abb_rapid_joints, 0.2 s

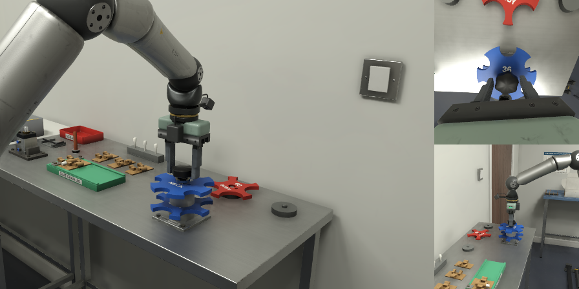R joints 30 34 42 92 -24 64 -170, 581 -2 122, 0 0 -100, 14 -99 0, 58. Torso joints 472. Base. Camera -113 -629 465, 76 58 -29, 62 -79 4
MoveAbsJ [29.7,33.5,41.9,92.1,-24.4,63.8,-169.6], vmax, fine, tool0;
g_MoveTo 57.5;
Set_torso [471.8];
Set_base [0.0,0.0,0.0];

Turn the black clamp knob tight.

MoveAbsJ [29.7,33.5,41.9,92.2,-24.4,63.8,-169.7], vmax, fine, tool0;
g_MoveTo 21.0;
Set_base [0.0,0.2,0.0];
